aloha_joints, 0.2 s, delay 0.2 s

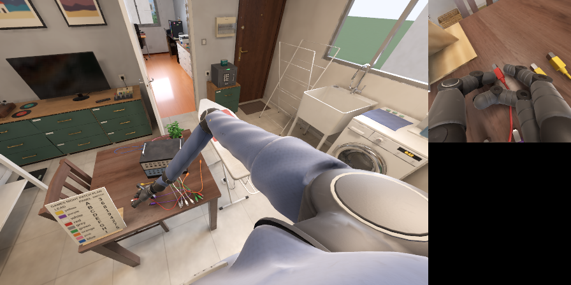R joints 74 14 -137 80 12 -13 -162, 799 138 760, 39 64 -66, 72 -66 -22, 0, tips 0 -19 165, 15 16 177, -15 -25 119. Torso joints 911. Base. Camera 127 -49 1731, 61 -39 -69, -54 -84 0
[1.291, 0.242, -2.395, 1.400, 0.205, -0.235, -2.832, 0.00, 0.000, -0.019, 0.165, 0.015, 0.016, 0.177, -0.015, -0.025, 0.119, 0.911, 0.000, 0.000, 0.000]

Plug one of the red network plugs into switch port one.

[1.311, 0.250, -2.390, 1.428, 0.188, -0.241, -2.825, 0.01, 0.000, -0.022, 0.168, 0.015, 0.031, 0.180, -0.015, -0.025, 0.119, 0.911, 0.000, 0.000, 0.000]
